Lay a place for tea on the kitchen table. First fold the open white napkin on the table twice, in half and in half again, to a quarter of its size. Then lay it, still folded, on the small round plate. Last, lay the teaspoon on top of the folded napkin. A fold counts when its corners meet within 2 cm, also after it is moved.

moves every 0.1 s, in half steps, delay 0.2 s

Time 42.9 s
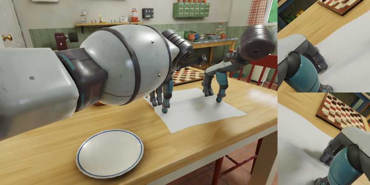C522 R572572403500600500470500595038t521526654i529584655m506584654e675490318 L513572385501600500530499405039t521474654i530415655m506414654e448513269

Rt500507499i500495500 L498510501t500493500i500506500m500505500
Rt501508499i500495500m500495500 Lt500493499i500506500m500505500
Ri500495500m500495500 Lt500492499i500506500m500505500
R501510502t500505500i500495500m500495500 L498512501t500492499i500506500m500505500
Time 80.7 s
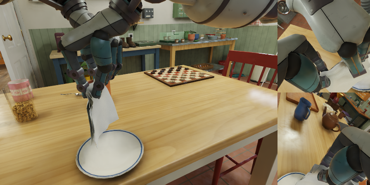C522 R461532326490599501401490507000t519542654i526562654m506562654e601491353 L462532348490599501401490508000t522455653i528433654m505438655e397462252

R406504460501490502500e406488497 L400502465501492502500e475484439
R437518467500492511500e451494496 L420514467501492508500e482486451
R481542473499494520500e510512494 L451532470498492516500
R531550485499496524500e565530491 L507546480497494520500
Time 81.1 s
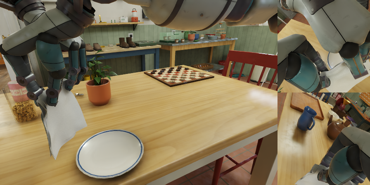C522 R443532319489599501401489501000t519542654i526562654m506562654e584490353 L443533342490599500401490502000t522455653i528433654m505438655e392459242

R566544497499498524500 L552544496500498522500
R581540504499500518500 L579540503499500520500
R582536501500500511500 L583536503499500513500
R576532502500500506500 L579530503501500508500
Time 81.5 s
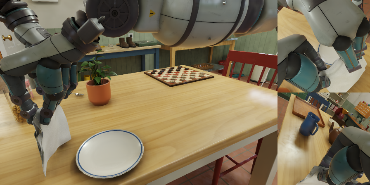C522 R447542315474596500404474498000t519542654i526562654m506562655e599496350 L443542337475597499403475498000t522455653i528432654m505438654e393461241

R574534501 L575532500
R572534501499500503500 L572532501501500502500
R568536503 L570536502e522522534
R564542503 L568540503
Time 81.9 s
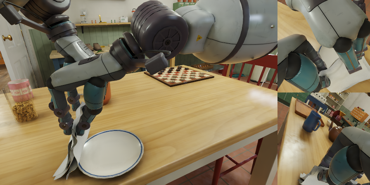C522 R461548315470595500405470498000t519542654i526562654m506562654e613498347 L458548337470595499405470498000t522455653i528433654m505438655e396465247

R559544502 L561544501
R556544501 L558544500500500500500
R554540500 L556540499
R548534502 L550534501
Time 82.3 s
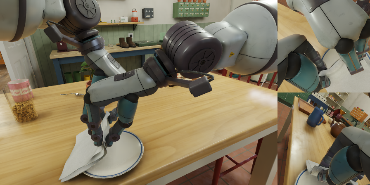C522 R475557316469595500405469498000t519542654i526562654m506562654e627499343 L472557338469595499405469498000t522455653i528433654m505438654e401471254

R542530503 L541530501
R524518501 L524518501
R508508499 L508508499
hold
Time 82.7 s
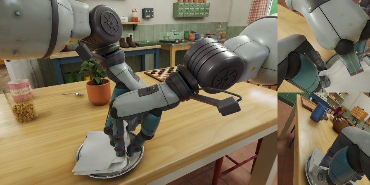C522 R485564316468595500405468498000t519542654i526562654m506562654e637498340 L483564338469595499405469498000t522455653i528433654m505438654e407477259

hold
L500500500
hold
R501498502
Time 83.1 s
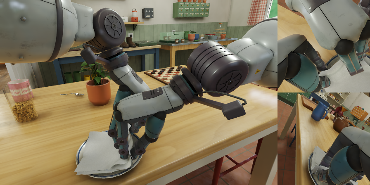C522 R486565316469595500405469498000t519542654i526562654m506562654e638498339 L484565338469595499405469498000t522455653i528433654m505438654e407478259

hold
hold
hold
Rt505528490i502483493m501494496 Lt502476491i501514494m501507496
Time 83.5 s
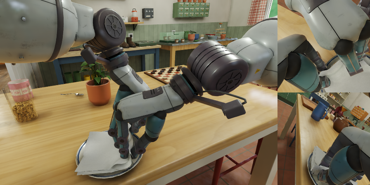C522 R486565316469595500405469498000t519542654i526562654m506562654e638498339 L484565338469595499405469498000t522455653i528433654m505438654e407478259

R503498501t503511496i503499499m500508500 L503500501t501493497i501500499m500493500
Rt502487499i504524502m500523501 Lt500516500i501485500m500477501
Rt502475500i503531501m500538503 L502500499t499527500i500470500m500462502
R502500499t501471500i502531500m500529500 L502500499t499531501i500471500m501470500
Rt500483500 L504498499t500517500i500482500m501484499
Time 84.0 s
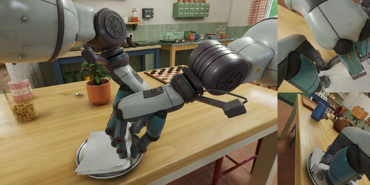C522 R487565316469595500405469498027t521534653i529579656m506583656e638498340 L485565338469595499405469498027t522466653i530419654m505417656e407478259

R504498500t500495500i501509499m500503498 L504498500t500506500
R507498501 L506500500
R518494501i500502500 L518496501
R532488500 L530488501
